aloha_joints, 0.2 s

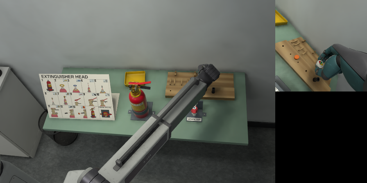R joints 22 81 260 -150 56 125, 823 -222 167, 0 0 -100, 93 36 0, 25, tips 15 28 122, 23 68 123, 6 68 123, -8 28 68, -16 30 59. Torso joints 707. Base. Camera -134 -367 1557, 48 28 -83, 29 -94 -15
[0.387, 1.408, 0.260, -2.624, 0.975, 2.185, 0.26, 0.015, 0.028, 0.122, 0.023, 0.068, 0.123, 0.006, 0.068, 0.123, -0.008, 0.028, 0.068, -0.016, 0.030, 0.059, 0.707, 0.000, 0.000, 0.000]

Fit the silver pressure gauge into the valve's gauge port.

[0.387, 1.416, 0.260, -2.626, 0.984, 2.190, 0.11, 0.016, 0.046, 0.116, 0.022, 0.060, 0.121, 0.005, 0.058, 0.119, -0.008, 0.028, 0.065, -0.016, 0.031, 0.058, 0.707, 0.000, 0.000, 0.000]
